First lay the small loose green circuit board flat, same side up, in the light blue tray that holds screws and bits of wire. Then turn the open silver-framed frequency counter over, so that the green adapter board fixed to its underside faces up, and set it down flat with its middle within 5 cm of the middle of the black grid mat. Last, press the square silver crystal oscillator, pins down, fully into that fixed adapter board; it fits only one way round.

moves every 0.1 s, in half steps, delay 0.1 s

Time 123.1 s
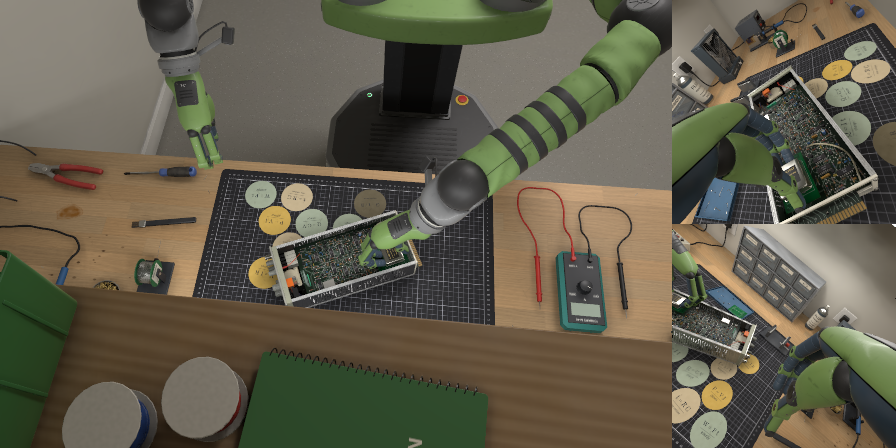C564 R437702388500600500511500401032t515517647i523565644m506565643e430604499 L518741350505600501596495528036t517484647i524433644m506433644e614661409

L503500501t502466499i497523492
L503502501
hold
L502504504
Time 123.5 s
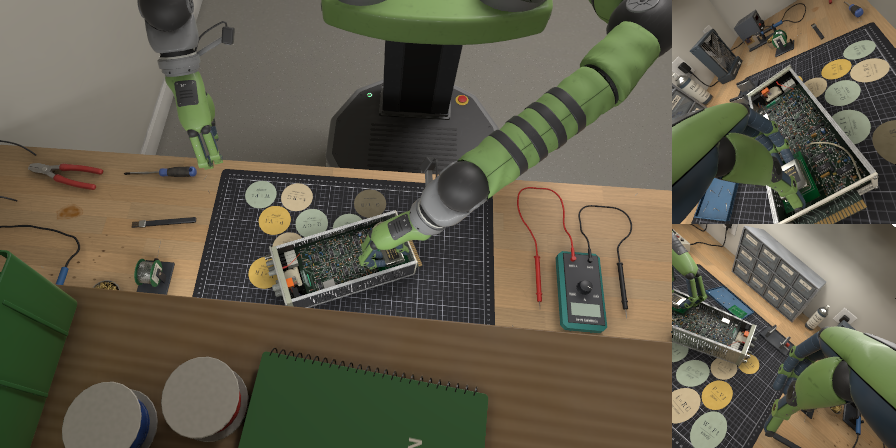C564 R437702388500600500511500401032t515517647i523565644m506565644e430604499 L518742350505600501596495528036t516484647i523433644m506433644e614661409

L502504504
L502504504
L503504501
hold
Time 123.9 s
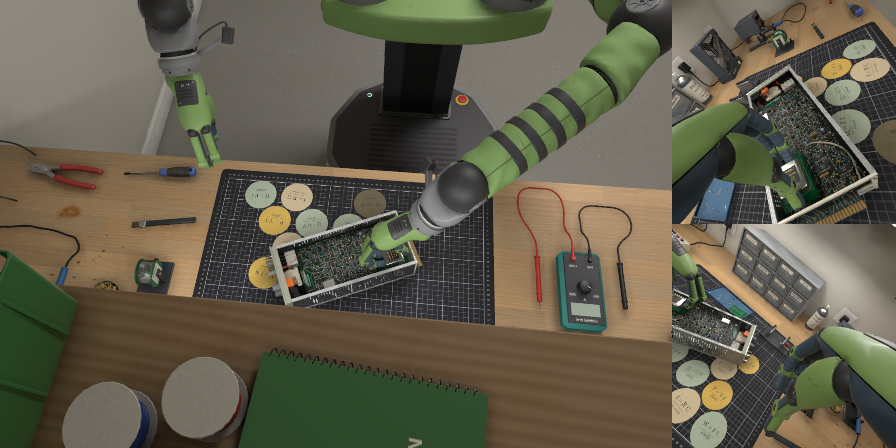C564 R437702388500600500511500401032t515517647i523565644m506565643e430604499 L518742350504600501596495528036t516484647i523434644m506433644e614661409

hold
L503502501500500500500
L503498501t502474500i498517494m500509496
Lt501491501i499506499m500503499
Lt500501500i500499500m500499500
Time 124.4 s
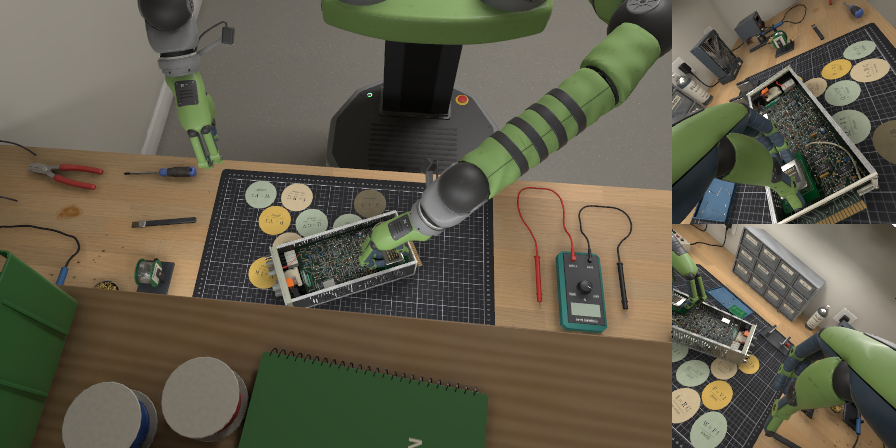C564 R437703388500600500511500401032t515517647i523565644m506565643e430604499 L518742350504600501596496528037t516486647i523433644m506433644e614661409

Lt500501500i500499500m500499500
Lt500501500i500498500m500499500
L501494502i500499500m500499500
L501490502501500497500
L499484503502500495500
L497480504501500493500
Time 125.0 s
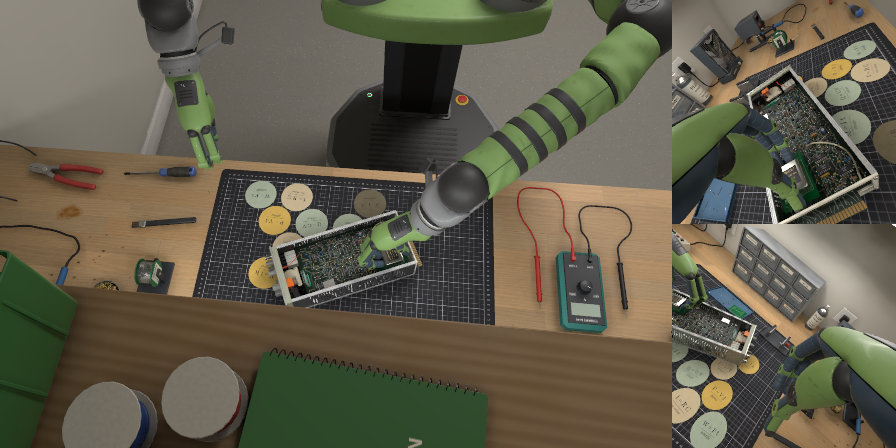C564 R437703388500600500511500401032t515517647i523565644m506565643e430604499 L518742350505600502596495528040t516486647i523431644m506431644e613661409

L497478504502500492500t499502500
L499480503501500493500t499503499
L501486502502500495500
Lt500500499i500499500
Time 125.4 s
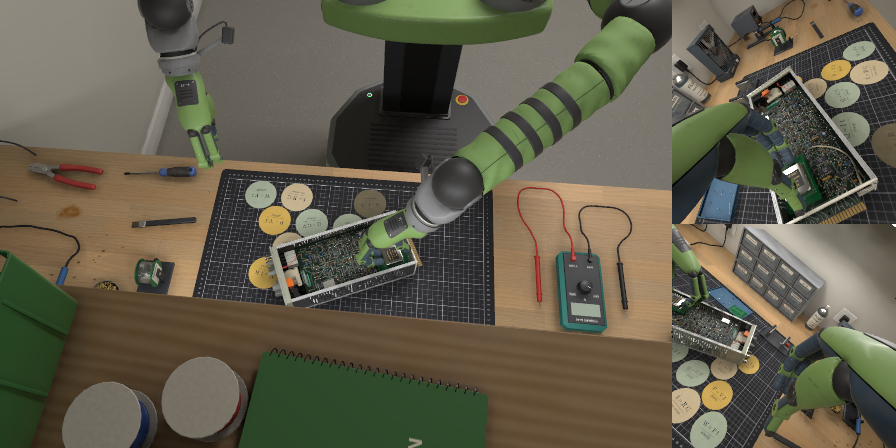C564 R437702388500600500511500401032t515517647i523565644m506565644e430604499 L517738350509600503596490528042t515488647i523431644m506431644e610658410

Lt500499500
L502498504t500498500i500504499m500504499
Lt499493500i500510499m500509499
Lt499488500i500513500m500513500
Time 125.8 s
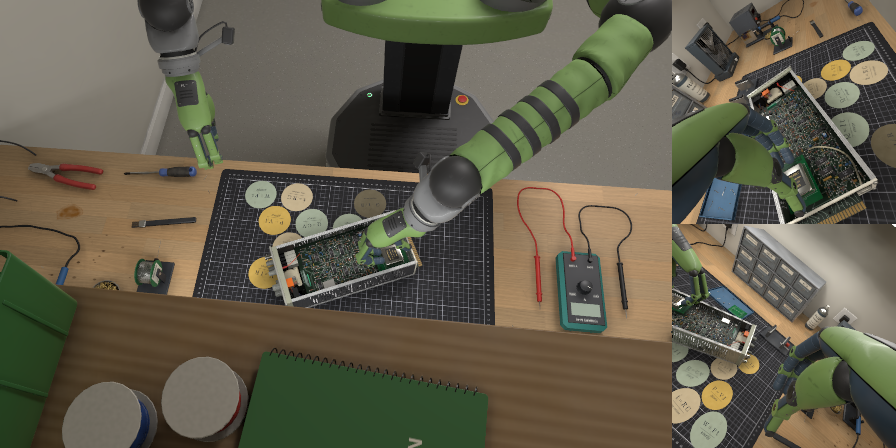C564 R437702388500600500511500401032t515517647i523565644m506565643e430604499 L517738350510599503595489528031t515483647i523437643m506437644e610658410

Lt500488500i500512500m500512500
Lt500496500i499502499m500501499
Lt501485500i498508497m500504498
Lt500496500i500502500m500502500
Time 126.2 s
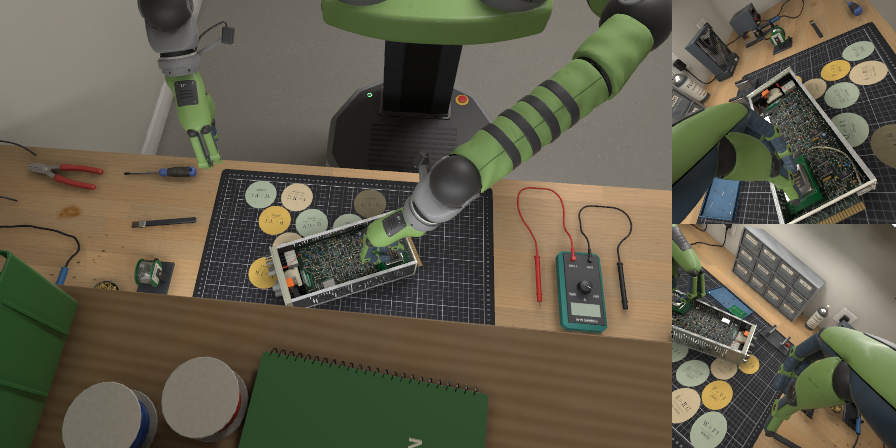C564 R437702388500600500511500401032t515517647i523565644m506565644e430604499 L517738350510599503595489528014t515473647i522445643m506443643e610658410

Lt501490500i500506499m500504500
Lt500504500i501497502m500500501
Li500498501m500500501
hold
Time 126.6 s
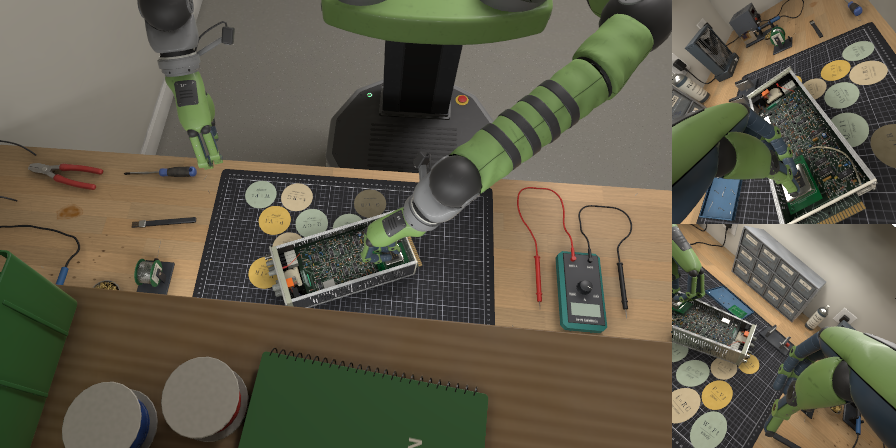C564 R437702388500600500511500401032t515517647i523565644m506565644e430604499 L517738350510599503595489528008t515470647i523447644m506446644e610658410

L503502501
L503508501
L503512501
L501512502
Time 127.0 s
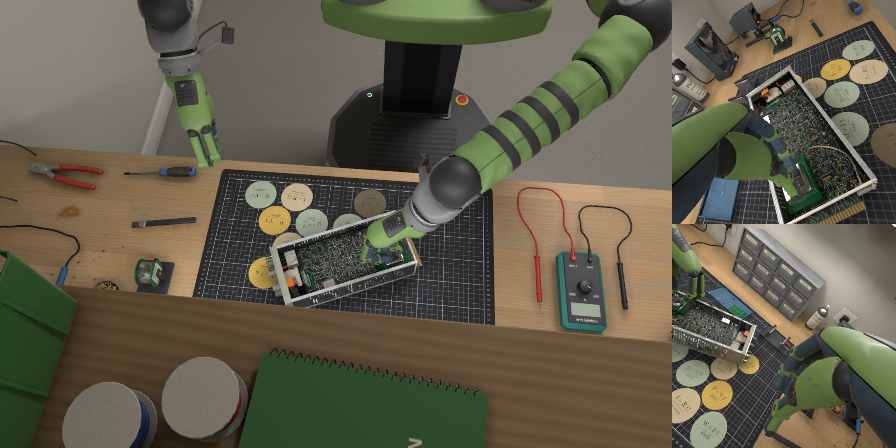C564 R437702388500600500511500401032t515517647i523565644m506565643e430604499 L517739350510599503595490528010t515472647i523447643m506447644e610659409

L504514503
L504516503t500495500i500501500m500501500
Lt500490500i500504499m500502499
Lt501485499i499506498m500503498
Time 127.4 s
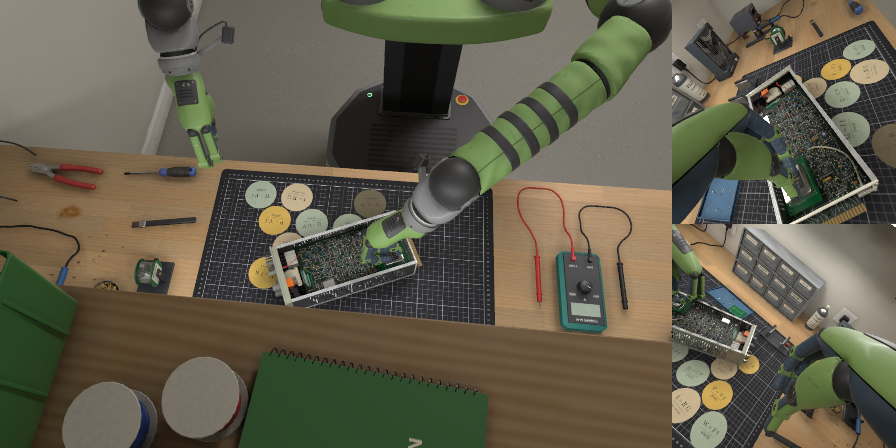C564 R437702388500600500511500401032t515517647i523565644m506565644e430604499 L517739350510600503595490528008t515472647i523449642m506449643e610659409

L506510503t501486499i499505498m500502499
L504502503t501488500i499502500
L501492502t500503500i501493503m500496502
L501482502
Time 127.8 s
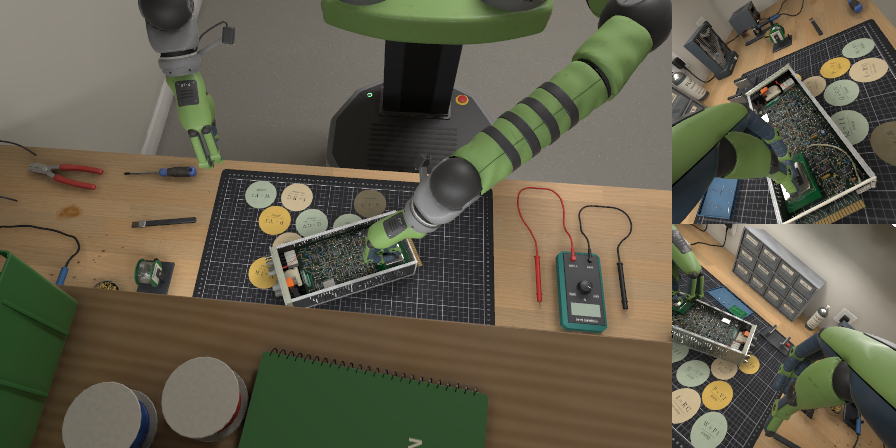C564 R437703388500600500511500401032t515517647i523565644m506565643e430604499 L518739350510599503595489528002t515468646i522452642m506450642e610659409

L501468502t500505500
L502460504t500503500
L502468504t500501500
Lt500499500
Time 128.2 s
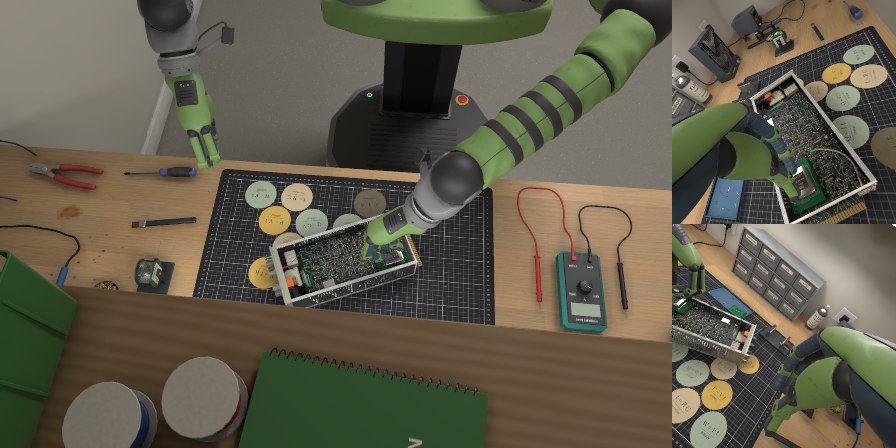C564 R437702388500600500511500401032t515517647i523565644m506565644e430604499 L517734350510599503595489528011t515472646i523447644m506447644e610655410

hold
hold
L505474504500498500500t500503500i500497500m500496500e505494502
L510448510499494503500t500509500i500491500m500491500
L523424526497482506500t500514500i500487500m500487500
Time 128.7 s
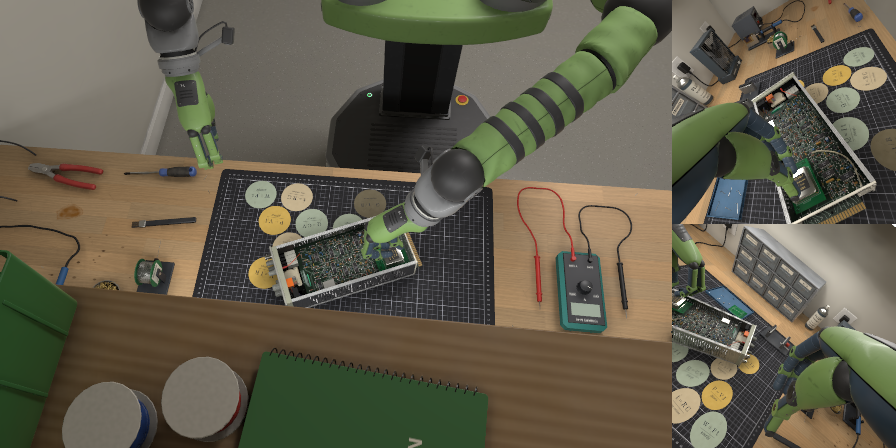C564 R437702388500600500511500401032t515517647i523565644m506565644e430604499 L518731350510599503595489528013t515473646i523445644m506445644e612653411

L539418543496470509500t500511500
L550420555494462510500
L552426558495460512500
L547440552497466511500
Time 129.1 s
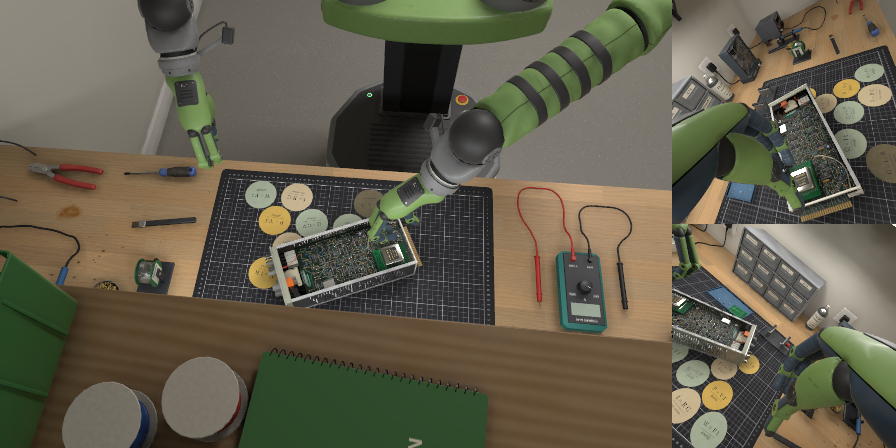C564 R437702388500600500511500401032t515517647i523565644m506565644e430604499 L525716359504600501587497548037t515485646i523433644m506433644e623633420

L536454542498472508500
L521474525500484504500e516460530
Le507488510
hold
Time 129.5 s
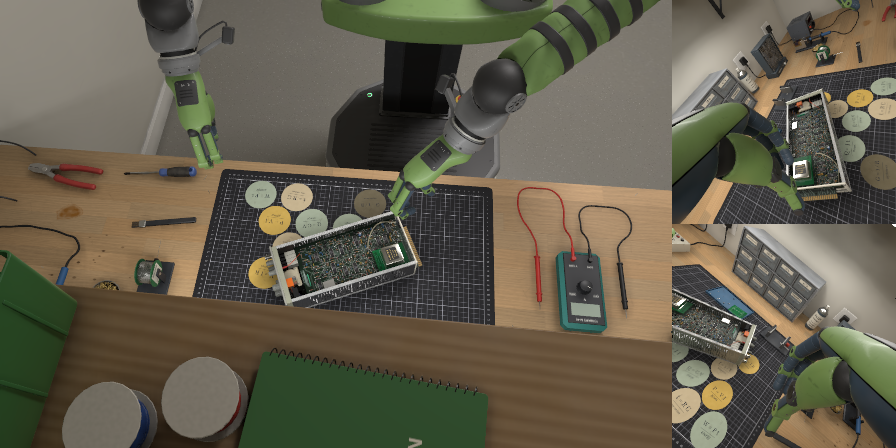C564 R437702388500600500511500401032t515517647i523565644m506565643e430604499 L529710364499600500581500559037t515485646i523433644m506433644e627623427

L503498501500500500500
hold
hold
hold
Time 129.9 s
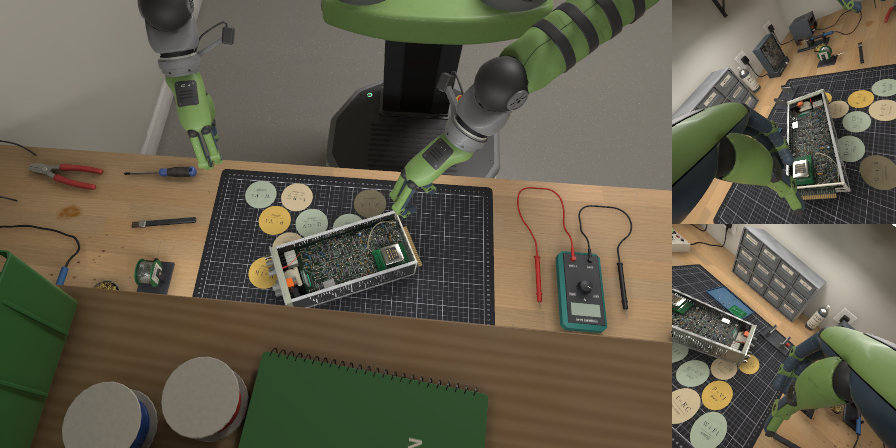C564 R437702388500600500511500401032t515517647i523565644m506565644e430604499 L529710364499600500581500559037t515485646i523433644m506433644e627623427

hold
hold
hold
hold
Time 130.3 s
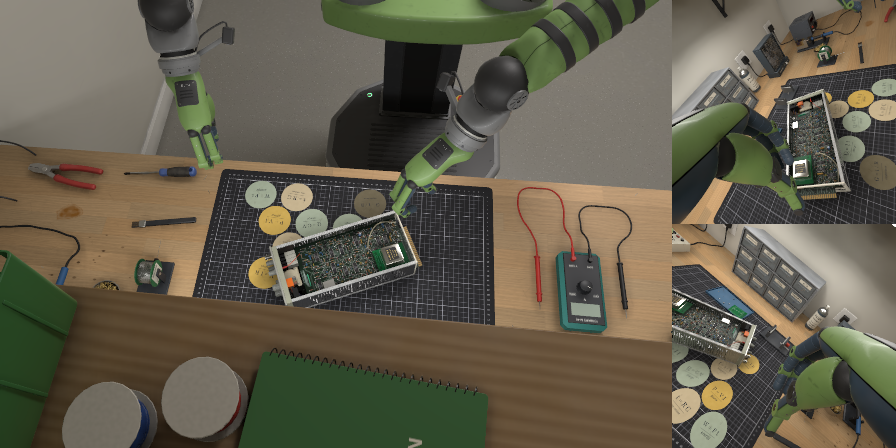C564 R437702388500600500511500401032t515517647i523565644m506565644e430604499 L529710364500600500581500559037t515485646i523433644m506433644e627623427

hold
hold
hold
hold
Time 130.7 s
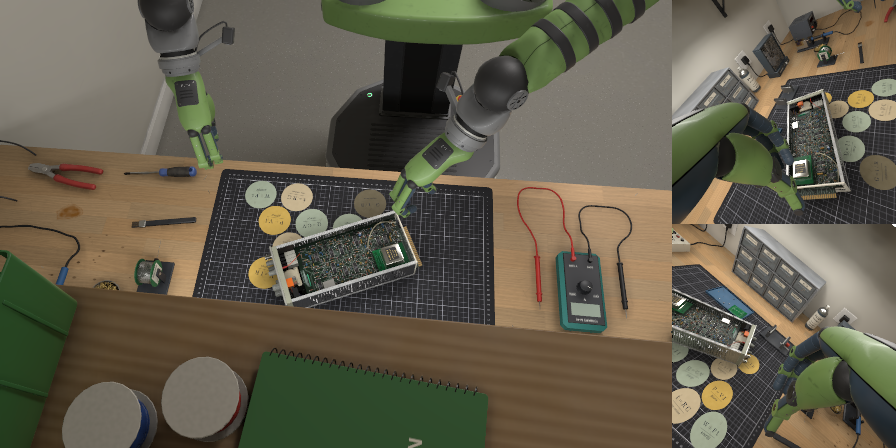C564 R437702388500600500511500401032t515517647i523565644m506565644e430604499 L529710364500600500581500559037t515485646i523433644m506433644e627623427

done
